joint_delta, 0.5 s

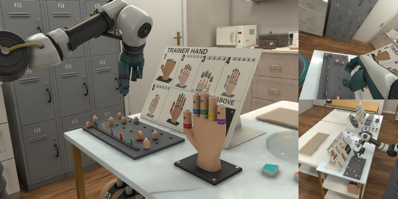R joints 24 19 89 53 -96 -48, 488 -246 157, -11 6 -99, 51 86 -1, 24, tips 15 27 124, 24 67 126, 6 67 125, -10 40 66, -21 39 59. Torso joints 453. Base. Camera 44 -962 331, 58 78 -24, 79 -61 -5

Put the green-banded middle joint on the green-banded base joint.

R534323393373414324501t500499500i500500500m500500500r500500500l500499499 B500500500
